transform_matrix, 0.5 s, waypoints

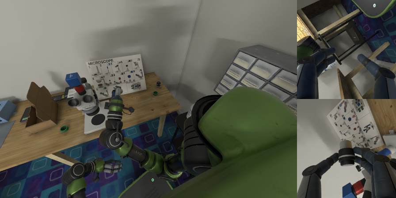R 513 -143 1025, 91 -38 -18, 0 44 -90, 29, tips 0 -23 145, 12 23 147, -12 21 147. L 319 21 642, -43 -81 -40, 67 1 -75, 51, tips 0 34 146, 12 -33 147, -12 -33 147. Base. Camera 96 -47 1401, 55 -40 -73, -59 -81 0
right matrix: -0.423 0.005 0.906 0.513 -0.812 0.442 -0.382 -0.143 -0.402 -0.897 -0.183 1.025; gripper: 0.029; thumb: 0.000 -0.023 0.145; index: 0.012 0.023 0.147; middle: -0.012 0.021 0.147
left matrix: -0.606 0.666 -0.435 0.319 0.591 0.011 -0.807 0.021 -0.533 -0.746 -0.400 0.642; gripper: 0.051; thumb: 0.000 0.034 0.146; index: 0.012 -0.033 0.147; middle: -0.012 -0.033 0.147
base: 0.000 0.000 0.000

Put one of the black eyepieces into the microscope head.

right matrix: -0.080 0.109 0.991 0.486 -0.553 0.822 -0.135 -0.043 -0.829 -0.559 -0.006 1.080; gripper: 0.014; thumb: 0.000 -0.003 0.137; index: 0.012 0.004 0.140; middle: -0.012 0.005 0.141
left matrix: -0.606 0.667 -0.434 0.320 0.591 0.011 -0.807 0.020 -0.533 -0.745 -0.401 0.642; thumb: 0.000 0.035 0.145; index: 0.012 -0.034 0.147
